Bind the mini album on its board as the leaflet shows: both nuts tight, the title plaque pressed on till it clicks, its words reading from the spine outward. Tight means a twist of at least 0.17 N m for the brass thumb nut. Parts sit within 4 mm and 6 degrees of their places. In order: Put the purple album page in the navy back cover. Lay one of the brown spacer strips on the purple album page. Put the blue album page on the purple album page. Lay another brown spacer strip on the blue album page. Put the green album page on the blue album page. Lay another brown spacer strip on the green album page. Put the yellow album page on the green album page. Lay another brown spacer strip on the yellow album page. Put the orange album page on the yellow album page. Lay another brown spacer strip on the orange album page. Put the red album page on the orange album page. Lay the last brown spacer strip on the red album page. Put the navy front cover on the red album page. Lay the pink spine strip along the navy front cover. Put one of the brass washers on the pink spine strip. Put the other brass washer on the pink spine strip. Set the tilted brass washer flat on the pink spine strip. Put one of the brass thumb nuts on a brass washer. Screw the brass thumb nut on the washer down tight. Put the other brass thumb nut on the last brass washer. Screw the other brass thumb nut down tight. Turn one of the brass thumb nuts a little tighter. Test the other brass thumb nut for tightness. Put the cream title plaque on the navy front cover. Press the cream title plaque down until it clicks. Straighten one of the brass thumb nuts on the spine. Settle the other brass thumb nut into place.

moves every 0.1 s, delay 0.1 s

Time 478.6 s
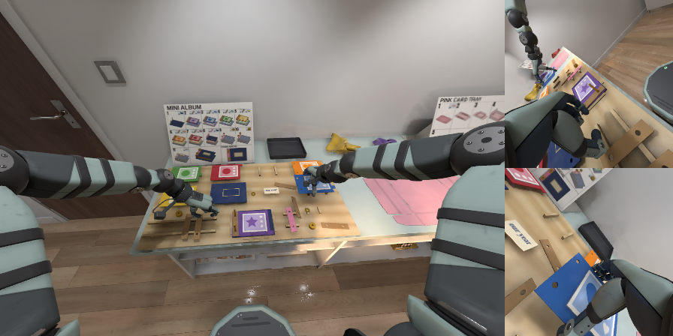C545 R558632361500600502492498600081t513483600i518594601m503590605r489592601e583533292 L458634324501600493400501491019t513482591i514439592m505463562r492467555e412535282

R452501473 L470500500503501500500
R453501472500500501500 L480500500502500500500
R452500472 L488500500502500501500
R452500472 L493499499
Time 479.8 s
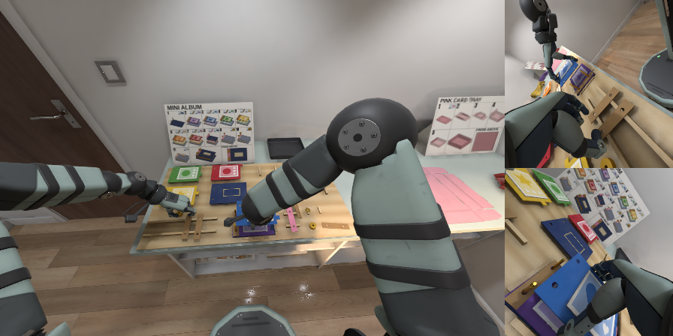C545 R501633329500600502492498600081t513483600i518593602m503590605r489591602e536527291 L441635325500600500400500492019t513482591i514439592m505463562r492467555e406535277

R495500496t499503501m501495501r500496501
R498500497
R499499498
R499499498
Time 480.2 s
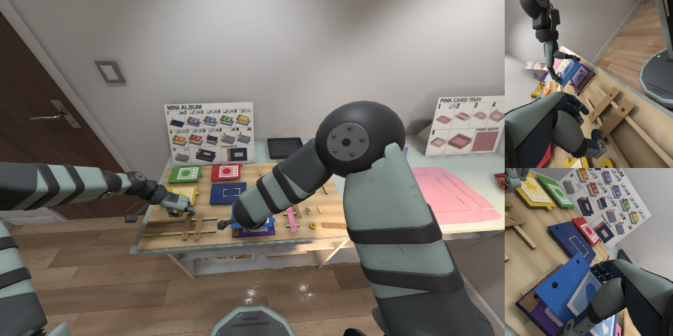C545 R497633327499600502492498600081t513482600i518593602m504589605r489591602e533527290 L441634325500600500400500492019t513482591i514439592m505463562r492467555e406535277

hold
hold
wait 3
L503499499
R502500499
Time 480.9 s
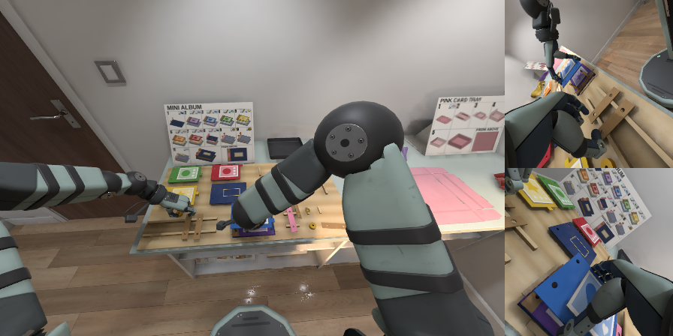C545 R496633326499600502492498600081t513482600i518593602m504589605r489591602e532527290 L441634325500600500400500492019t513482591i514439592m505463562r492467555e406535277

hold
hold
R501499499501500500500
hold
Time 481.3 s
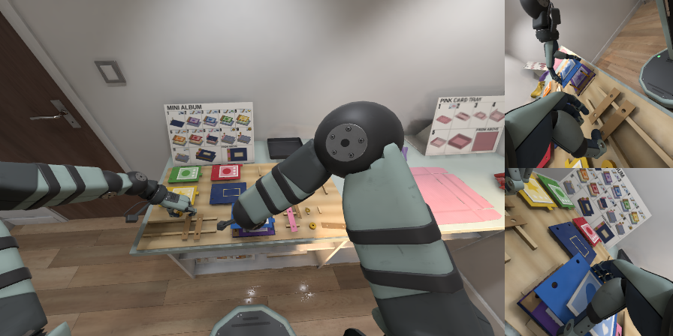C545 R497633326499600502492498600081t513482600i518593602m504589605r489591602e532527290 L442634325500600500400500492019t513482591i514439592m505463562r492467555e406535277

hold
hold
hold
R501501500500499500500 L501502497
R501503500500498501500 L501505494
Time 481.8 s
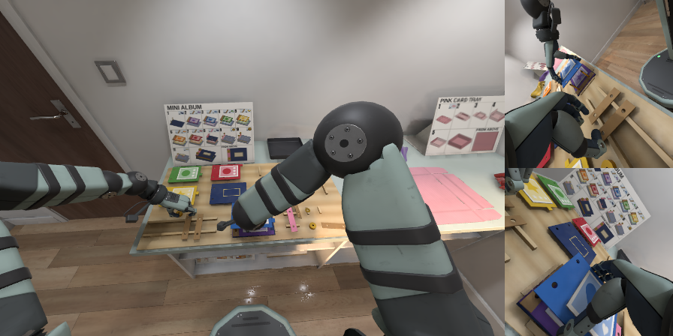C545 R497633327500600503492497600081t513482600i518593602m504589605r489590602e532527290 L442635325500600500400500492019t513482591i514439592m505463562r492467555e406535277

R501504500500498501500 L501511490
R501504500500498500500 L502516488
R501503500 L502518490
R501503499500499500500 L501518494
